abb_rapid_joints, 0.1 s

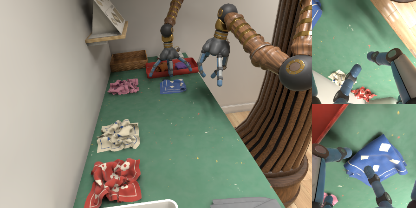R joints 52 82 -128 105 75 -49 -33, 572 -252 64, 0 15 -99, -2 99 15, 42, tips 0 -50 179, 136 0 163, 0 12 179, -137 0 163. L joints 63 45 -116 142 28 -109 76, 421 110 199, 26 1 -97, -97 -1 -26, 26, tips 0 23 179, 146 0 157, 0 -23 179, -146 0 157. Torso joints 478. Base. Camera 706 1048 644, -1 -85 -52, -99 7 -10
T_ROB_R: MoveAbsJ [52.3,81.8,-128.0,104.6,74.9,-49.1,-32.9], vmax, fine, tool0;
T_ROB_R: g_MoveTo 42.5;
T_ROB_R: Set_thumb [0.0,-49.8,178.6];
T_ROB_R: Set_index [136.4,0.2,162.9];
T_ROB_R: Set_middle [0.4,12.3,178.5];
T_ROB_R: Set_ring [-136.8,0.4,163.1];
T_ROB_L: MoveAbsJ [62.5,45.3,-115.7,142.3,27.5,-108.8,76.3], vmax, fine, tool0;
T_ROB_L: g_MoveTo 26.0;
T_ROB_L: Set_thumb [0.0,22.9,178.8];
T_ROB_L: Set_index [145.8,0.2,157.4];
T_ROB_L: Set_middle [-0.1,-22.6,179.0];
T_ROB_L: Set_ring [-145.9,-0.1,157.3];
Set_torso [478.2];
Set_base [0.0,0.0,0.0];

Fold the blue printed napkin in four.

T_ROB_R: MoveAbsJ [49.6,80.8,-128.8,103.7,71.7,-50.9,-28.8], vmax, fine, tool0;
T_ROB_R: g_MoveTo 43.2;
T_ROB_R: Set_thumb [0.0,-50.3,179.1];
T_ROB_R: Set_index [135.6,0.2,163.3];
T_ROB_R: Set_middle [0.4,12.7,178.7];
T_ROB_R: Set_ring [-136.3,0.4,163.4];
T_ROB_L: g_MoveTo 25.9;
T_ROB_L: Set_thumb [0.0,22.5,179.6];
T_ROB_L: Set_index [145.8,0.2,157.3];
T_ROB_L: Set_middle [-0.1,-23.1,178.9];
Set_base [0.0,0.1,0.0];
